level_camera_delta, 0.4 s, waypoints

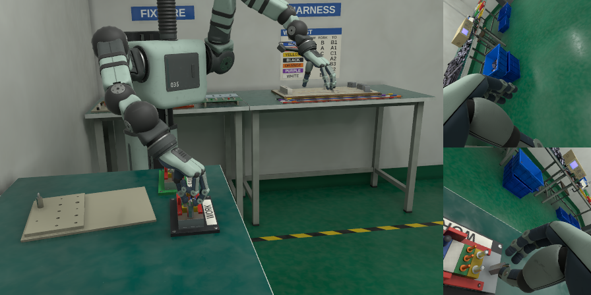R -74 344 808, 0 100 0, 95 0 -30, 14, tips 12 26 104, 20 53 105, 5 52 105, -8 33 54. L 311 180 1356, 0 100 0, -66 0 75, 81, tips 13 10 103, 18 -89 104, 3 -89 105, -11 -90 102. Base. Camera 416, -1 27 96, 100 3 0

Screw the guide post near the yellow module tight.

R498515497500441500500t500500500i500500500m500501500r500500501 L500500500500500500500 B500500500
